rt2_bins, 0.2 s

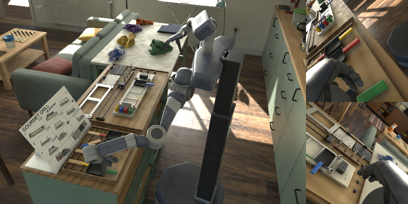R 363 -399 301, -1 0 -100, 99 17 -1, 96, tips 15 -12 123, 21 106 124, 4 106 125, -13 107 122, -28 104 102. L 333 576 51, 0 0 -100, -18 98 0, 29, tips 15 -24 124, 24 -68 126, 7 -68 125, -10 -40 66, -22 -39 60. Base. Camera -255 1375 1154, 32 -75 -58, -91 -41 3

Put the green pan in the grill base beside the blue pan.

0 128 128 128 128 128 128 0 128 128 128 128 128 128 128 128 128 128 128 128 128 128 128 128 128 115 128 128 128 211 129 119 126 127 133 126 127 132 126 128 128 127 128 128 127 128 128 128
